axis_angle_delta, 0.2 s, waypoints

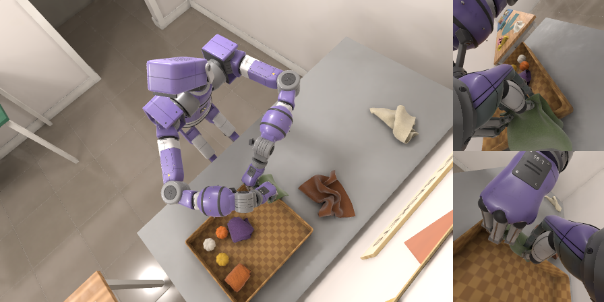R 559 -149 125, 7 -1 -100, 8 100 0, 3, tips 16 36 124, 20 54 125, 4 52 125, -13 48 122. L 481 -143 125, 18 -1 -98, 8 100 0, 4, tips 12 -33 124, 22 -53 126, 5 -52 127, -12 -48 122. Base. Camera 821 -359 1311, -41 20 -89, 73 66 -19

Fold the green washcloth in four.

right position: -0.2 -1.8 -0.9; rotation: -0.72 0.69 0.09 0.1; gripper: 0.0; thumb: 0.1 1.8 -0.6; index: 0.0 -0.9 -0.3; middle: 0.1 -0.5 -0.3; ring: 0.0 0.1 0.0
left position: -0.2 -1.8 -0.9; rotation: -0.73 -0.69 0.00 0.2; gripper: 0.0; thumb: 0.4 -1.9 -0.6; index: -0.1 1.2 -0.5; middle: 0.0 0.9 -0.5; ring: 0.0 0.1 0.0
base: 0.0 0.0 0.0
